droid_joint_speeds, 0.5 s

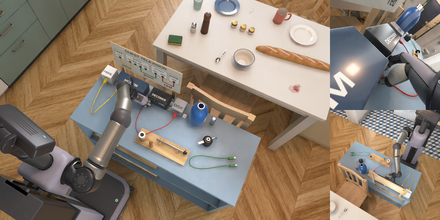R joints 103 3 37 63 97 76 -35, 600 -111 14, 16 0 -99, 4 -100 1, 26, tips 12 20 104, 20 58 105, 5 59 105, -8 34 55. Torso joints 725. Base. Camera 56 -512 1352, 38 19 -91, 47 -88 1

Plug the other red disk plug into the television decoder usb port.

[0.00, 0.00, 0.00, 0.00, 0.00, 0.00, 0.00, 0.78, 0.000, 0.008, 0.000, 0.000, -0.008, 0.000, 0.000, -0.008, 0.000, 0.000, 0.000, 0.000, 0.000, 0.000, 0.000, 0.000]
